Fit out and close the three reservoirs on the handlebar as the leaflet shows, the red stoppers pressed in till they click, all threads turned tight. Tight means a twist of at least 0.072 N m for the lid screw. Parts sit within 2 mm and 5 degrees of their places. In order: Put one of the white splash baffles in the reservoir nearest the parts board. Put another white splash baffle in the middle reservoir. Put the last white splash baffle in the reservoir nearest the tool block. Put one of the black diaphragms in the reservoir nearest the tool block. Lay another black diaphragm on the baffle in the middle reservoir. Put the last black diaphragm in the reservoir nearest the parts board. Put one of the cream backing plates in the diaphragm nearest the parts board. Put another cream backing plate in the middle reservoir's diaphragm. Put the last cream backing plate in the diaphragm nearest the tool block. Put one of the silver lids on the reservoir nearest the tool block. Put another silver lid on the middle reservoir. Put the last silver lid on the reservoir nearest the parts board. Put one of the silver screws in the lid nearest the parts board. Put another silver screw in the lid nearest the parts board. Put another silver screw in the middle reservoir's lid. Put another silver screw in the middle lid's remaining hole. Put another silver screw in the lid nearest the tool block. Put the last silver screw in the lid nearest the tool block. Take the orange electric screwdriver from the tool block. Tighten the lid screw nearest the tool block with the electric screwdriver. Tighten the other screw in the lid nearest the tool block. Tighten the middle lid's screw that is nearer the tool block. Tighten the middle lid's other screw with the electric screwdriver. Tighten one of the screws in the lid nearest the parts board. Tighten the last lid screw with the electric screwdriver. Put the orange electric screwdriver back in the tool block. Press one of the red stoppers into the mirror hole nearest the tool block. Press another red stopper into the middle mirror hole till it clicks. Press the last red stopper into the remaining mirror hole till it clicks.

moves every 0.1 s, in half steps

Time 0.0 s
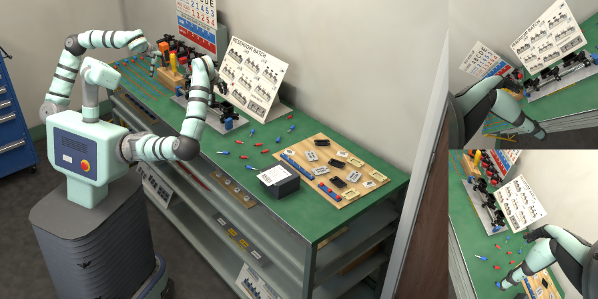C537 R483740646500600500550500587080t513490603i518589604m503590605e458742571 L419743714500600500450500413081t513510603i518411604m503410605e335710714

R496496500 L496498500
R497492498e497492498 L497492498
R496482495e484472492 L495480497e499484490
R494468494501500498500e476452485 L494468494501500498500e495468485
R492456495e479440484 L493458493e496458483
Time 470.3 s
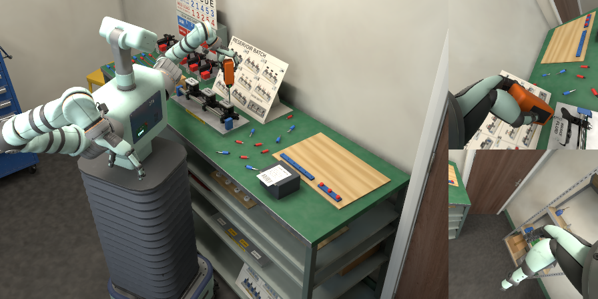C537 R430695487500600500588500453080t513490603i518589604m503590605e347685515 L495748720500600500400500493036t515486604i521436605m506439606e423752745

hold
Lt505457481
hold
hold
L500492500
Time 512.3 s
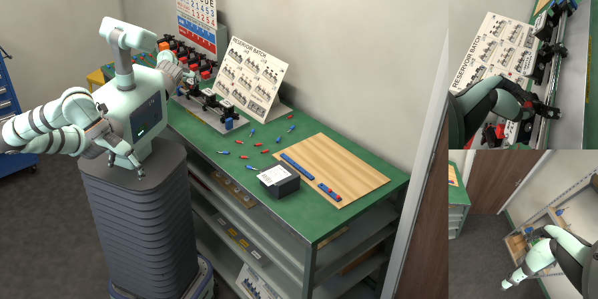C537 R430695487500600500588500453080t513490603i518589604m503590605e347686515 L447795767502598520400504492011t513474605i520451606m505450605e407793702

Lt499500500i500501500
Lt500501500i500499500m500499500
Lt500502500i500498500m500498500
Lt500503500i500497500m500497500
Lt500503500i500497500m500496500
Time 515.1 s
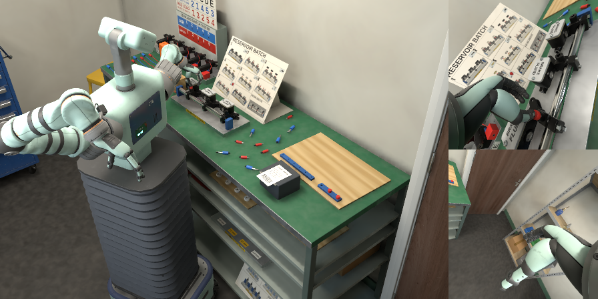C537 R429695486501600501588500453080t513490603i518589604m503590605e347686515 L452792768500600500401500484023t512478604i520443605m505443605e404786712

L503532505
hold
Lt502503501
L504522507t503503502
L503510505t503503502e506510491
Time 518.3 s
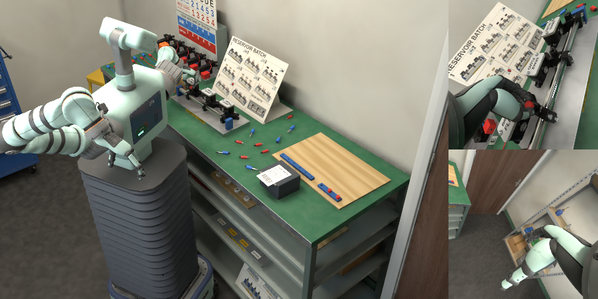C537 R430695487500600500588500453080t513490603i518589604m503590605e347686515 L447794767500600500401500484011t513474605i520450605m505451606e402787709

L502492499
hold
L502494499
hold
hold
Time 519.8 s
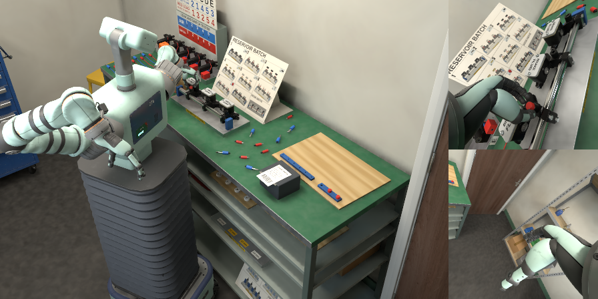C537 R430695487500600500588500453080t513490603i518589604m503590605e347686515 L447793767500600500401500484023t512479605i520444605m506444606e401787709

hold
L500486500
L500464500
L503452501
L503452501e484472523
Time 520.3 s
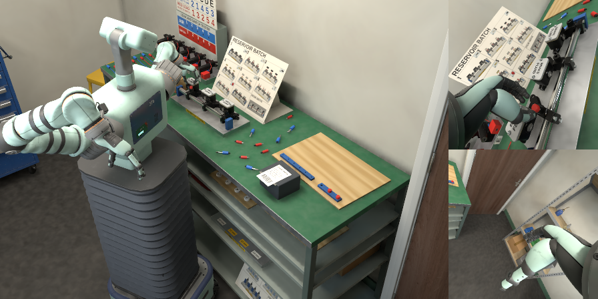C537 R430695487500600500588500453080t513490603i518589604m503590605e347686515 L447789767500600500401500484024t512479605i520443605m506442606e398783712

L502464499
hold
hold
hold
B504498500
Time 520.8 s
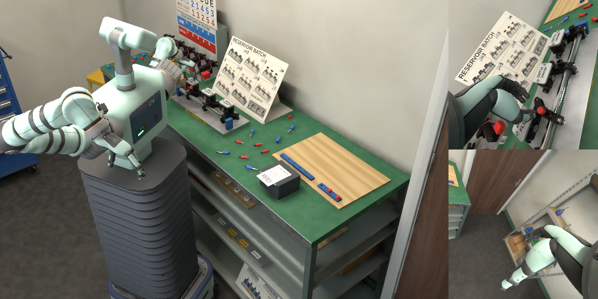C537 R430695487500600500588500453080t513490603i518589604m503590605e347686515 L447783767500600500401500484024t512479605i520443605m506442606e396780714

B514494500
B528488500
B540483500
B547480500
B547480500
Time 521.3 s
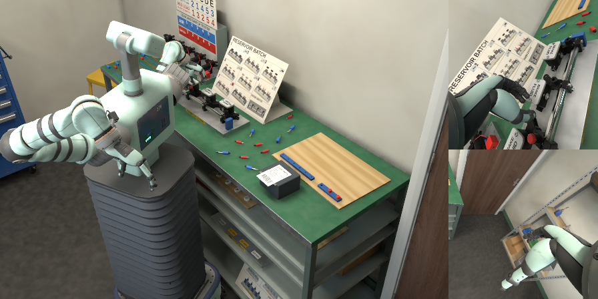C537 R441695473500600500588500453080t513490603i518589604m503590605e359686500 L459783753500600500401500484024t512479605i520443605m506442606e408780700

B542482500
B531487500
B516493500
hold
hold
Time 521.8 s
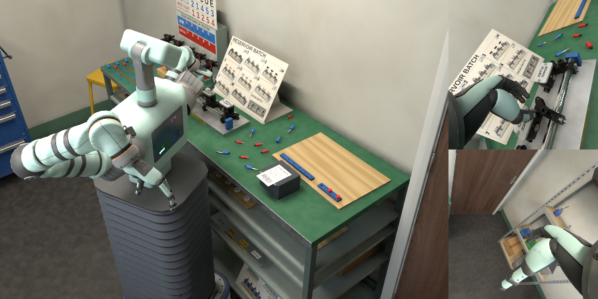C537 R452695459500600501588500453080t513490603i518589604m503590605e367685490 L469783740500600500401500484024t512479605i520443605m506442606e417780688

hold
hold
hold
hold
hold
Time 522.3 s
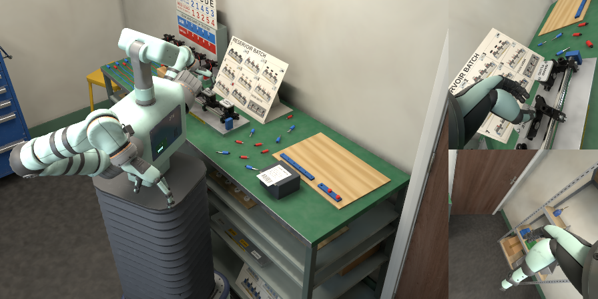C537 R450695461500600500588500453080t513490603i518589604m503590605e368686489 L468783741500600500401500484024t512479605i520443605m506442606e417780688

hold
hold
L503496501
L517484493
L535470484
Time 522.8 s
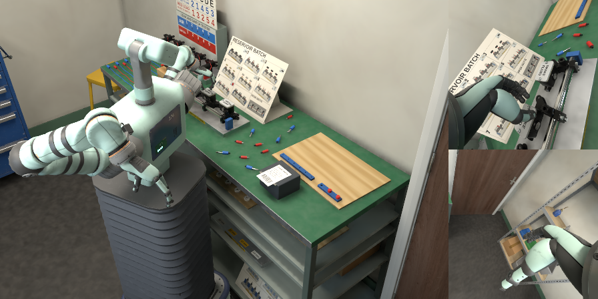C537 R450695461500600500588500453080t513490603i518589604m503590605e368686489 L469782741500600500401500484024t512479605i520443605m506442606e417780689

L561466473500502500500e511488524
L584468463500504500500e527494530
L595474458e536496531
L598478456500502500500e541496532
L598480453e547496534
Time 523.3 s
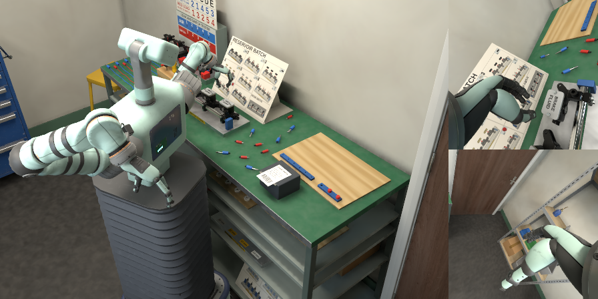C537 R450695461500600500588500453080t513490603i518589604m503590605e368686489 L491774731499600500401499486024t512479605i520443605m506442606e424777698

L597484451499504498500e554498533
L597486447e560496532
L596486445499502498500e565496528
L594488443499502498500e568494526
L592490440499504498500e573494523
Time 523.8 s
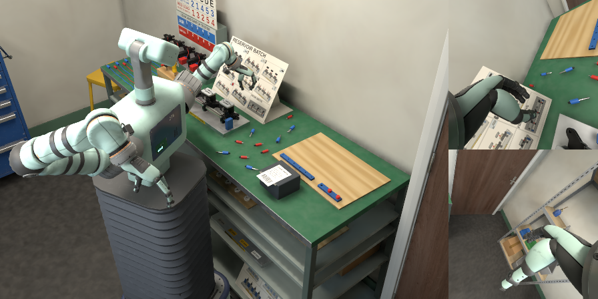C537 R450695461500600500588500453080t513490603i518589604m503590605e368686489 L517771717499600500401499488024t512479605i520443605m506442606e441775707

L590492437e576494519
L589494435501502497500e577492513
L586496430501502497500e579492507
L583498427499504498500e582490503
L578500423e581490498
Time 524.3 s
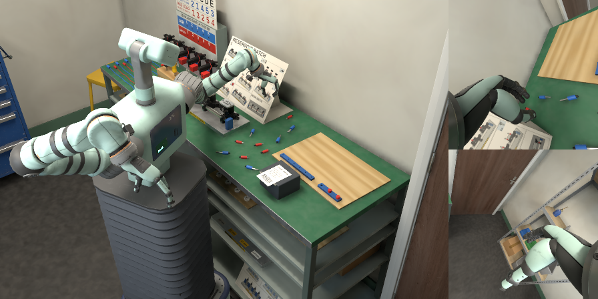C537 R450695461500600500588500453080t513490603i518589604m503590605e368686489 L541771698499600500400499491024t512479605i520443605m506442606e462772710

L574502421e581492491
L570504419499502498500e579492485
L567508414499504498500e578492479
L563510411499504498500e576496473
L559512409e574498467
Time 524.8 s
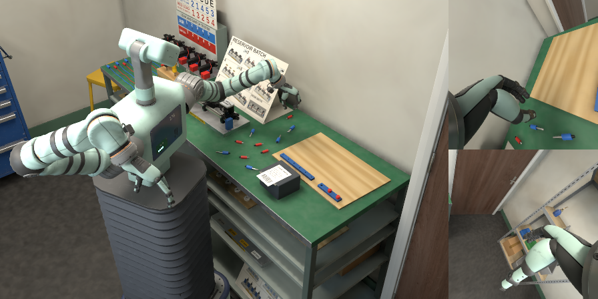C537 R451695461500600500588500453080t513490603i518589604m503590605e368686489 L560773675499600500400499493024t512479605i520443605m506442606e484769706

L554514408499502498500e571502459
L549516404499504498500
L545520402
L540522403499502498500
L538524402499504498500e552520431
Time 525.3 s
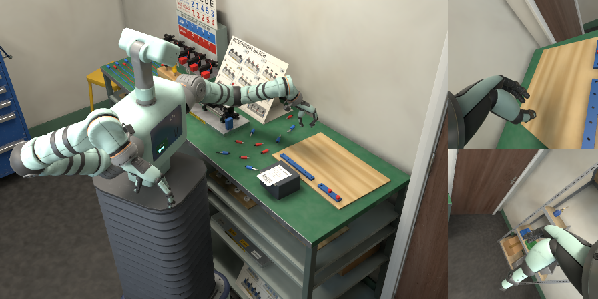C537 R451695461500600500588500453080t513490603i518589604m503590605e368686489 L574779649499600501400499495024t512479605i520443605m506442606e503769694

L534526400
L531528399499504498500
L529528401
L528530399
L525534398499504498500
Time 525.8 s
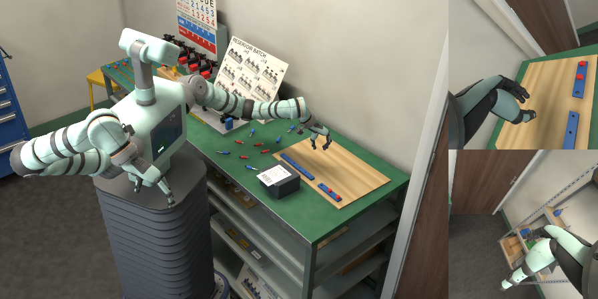C537 R451695461500600500588500453080t513490603i518589604m503590605e368686489 L582787625499600501400499498024t512479605i520443605m506442606e515773672

L522538401
L520542404499504498500
L517546411
L514550421
L509544446499502498500
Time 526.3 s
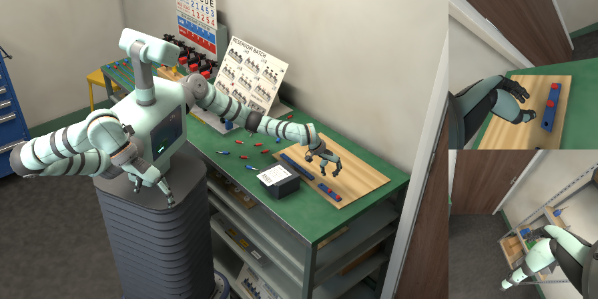C537 R451695461500600500588500453080t513490603i518589604m503590605e368686489 L589800597499600501400499500024t512479605i520443605m506442606e520774653

L504534471
L500518490
L497506499497502499500
hold
hold
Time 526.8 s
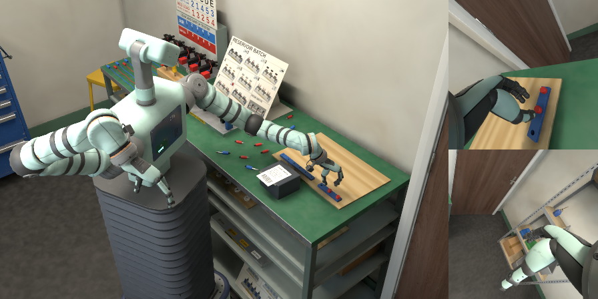C537 R451695461500600500588500453080t513490603i518589604m503590605e368686489 L590805593500600500400500501024t512479605i520443605m506442606e519775650

hold
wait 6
L498496501
hold
hold
hold
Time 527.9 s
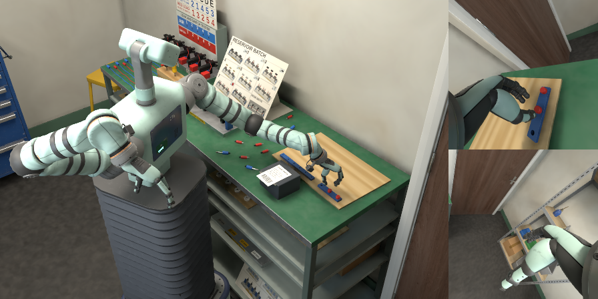C537 R451695461500600500588500453080t513490603i518589604m503590605e368686489 L590805592500600500400500501024t512479605i520443605m506442606e519775650

L497516502
L497532502502500499500
L497534502
L498526504
L499516503
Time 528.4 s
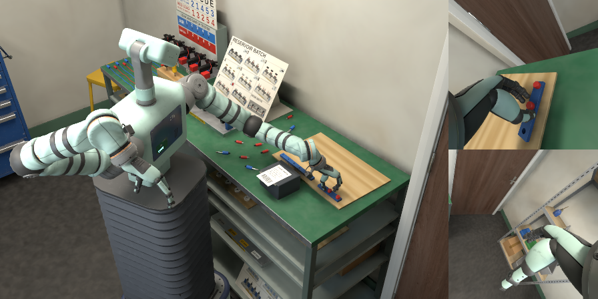C537 R451695461500600500588500453080t513490603i518589604m503590605e368686489 L589813593500600501400500501024t512479605i520443605m506442606e518777650

L499506503
L498500501
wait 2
Lt500495499i500502500m500504499
Lt500493499i500504500m500506499
Lt500494500m500506500
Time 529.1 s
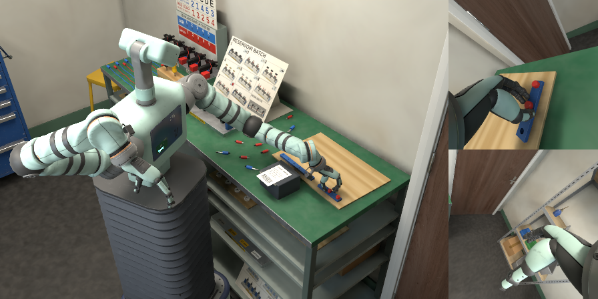C537 R451695461500600500588500453080t513490603i518589604m503590605e368686489 L589814593500600501400500501018t512476604i520444605m506446605e518777650

Li500504500m500505500
Lt500497500i500504500m500505500
Lt500501500i500504500m500500499
Li500504500m500499500
Li500505500
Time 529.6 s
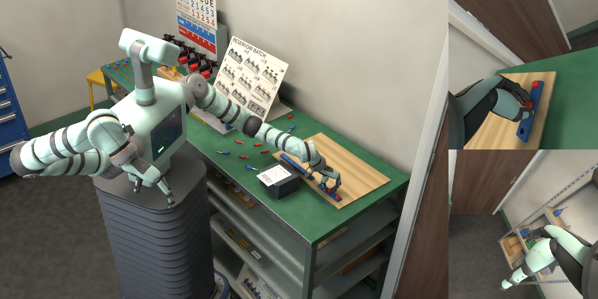C537 R451695461500600500588500453080t513490603i518589604m503590605e368686489 L589814592500600501400500501013t512474605i520450605m506449605e518777650

Lt501497499i499499500m500502500
L499494503
L499492503
L498486501t500498500
L498480501i500501500
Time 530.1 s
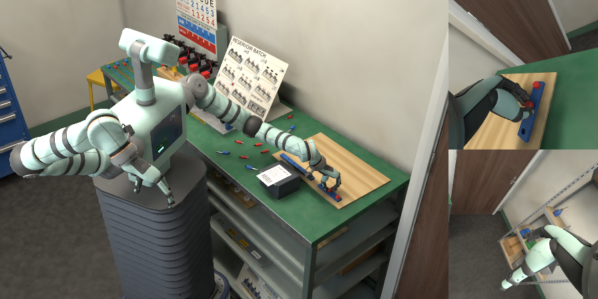C537 R451695461500600500588500453080t513490603i518589604m503590605e368686489 L589813593500600500400500501012t513473604i520449605m506449606e518777650

L499476503
L499474503
L498478501
L498486501
L499492503
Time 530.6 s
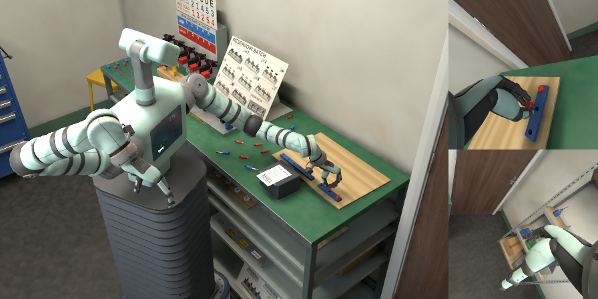C537 R451695461500600500588500453080t513490603i518589604m503590605e368686489 L589807592500600501400500501012t513473605i520449606m506449606e519776650

hold
hold
hold
L496476512
L494454526499498498500
L489444551e501494540
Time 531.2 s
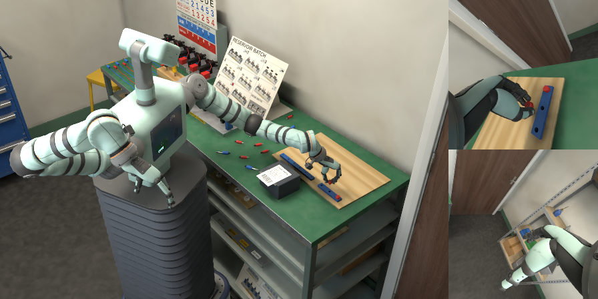C537 R451695461500600500588500453080t513490603i518589604m503590605e368686489 L589804594500600500400500501012t513473605i520449606m506449606e519775652

L483442574500498500500e496494558
L478446592e488496568
L476454601499498503500e480496574
L473460603499496503500e477494576
L471464604501496502500
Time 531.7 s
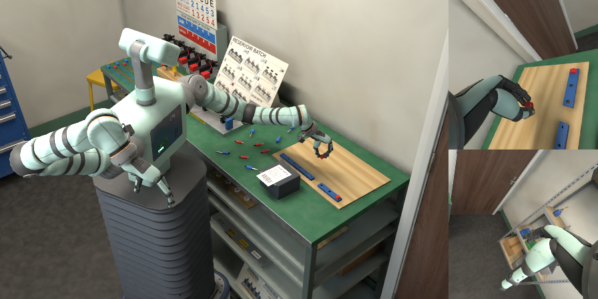C537 R451695461500600500588500453080t513490603i518589604m503590605e368686489 L583789619501600499400501499012t513473605i520449606m506449606e514774671

L470468605
L467468605501498502500
L464472604501496502500
L461474603
L457474601500498500500e439486568
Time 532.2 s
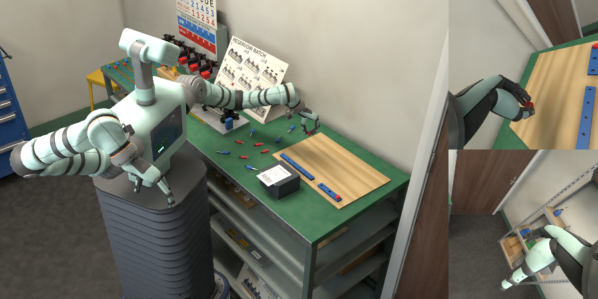C537 R451695461500600500588500453080t513490603i518589604m503590605e368686489 L575782645501600500400501496012t513473605i520449606m506449606e502770693

L455476601501496502500e433490562
L449480600501496502500e430492554
L445480597e425496546
L441482595501498502500e422498538
L437482593501496502500e420500532
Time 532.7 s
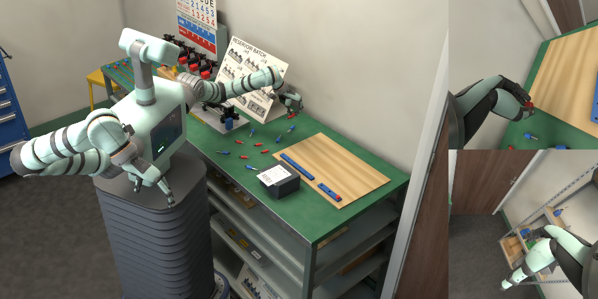C537 R451695461500600500588500453080t513490603i518589604m503590605e368686489 L560776674501600499400501494012t513473605i520449606m506449606e482769707

L433486591e420504525
L428488587501496502500e417506517
L425488582e416506511
L421490580e415504507
L417492578501496502500e413504501
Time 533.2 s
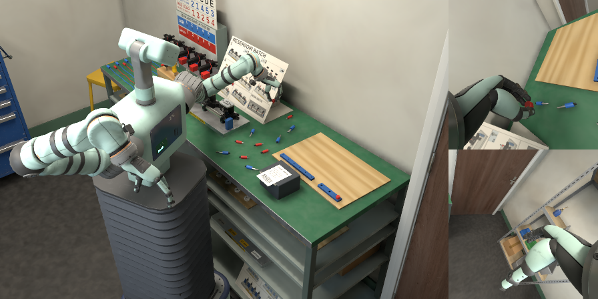C537 R450695461500600500588500453080t513490603i518589604m503590605e368686489 L540773697501600499400501492012t513473605i520449606m506449606e459772711

L414494573e415504495
L411494568e414504488
L409496566501496502500e418504483
L407498563e419502477
L405500559e422500473
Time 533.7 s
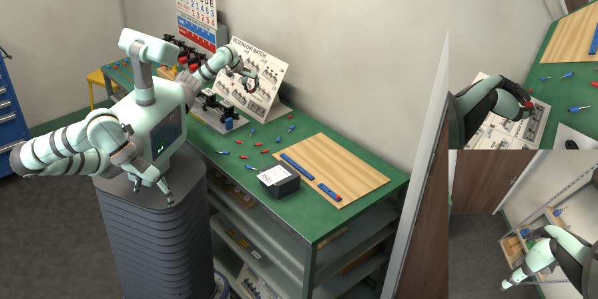C537 R450695461500600500588500453080t513490603i518589604m503590605e368686489 L516772716502600500401502489012t513473605i520449606m506449606e436773706

L403502556499496503500e425500468
L401504553e430500465
L399508551e437502463
L401512550500496500500e444502460
L402520547e452506458
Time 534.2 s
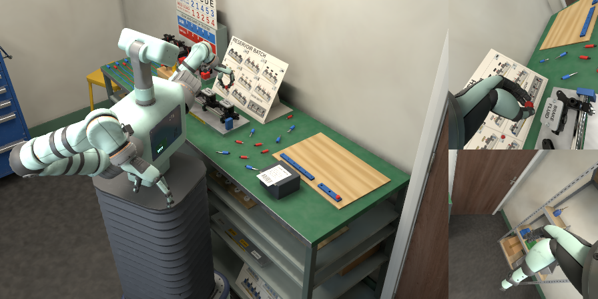C537 R450695461500600500588500453080t513490603i518589604m503590605e368686489 L489774730502600500401502487012t513473605i520449606m506449606e418774696

L404528543499496503500e462508458
L415544538e475518456
L431556530e491526458
L456554517e503528464
L481542508501498502500e509524474
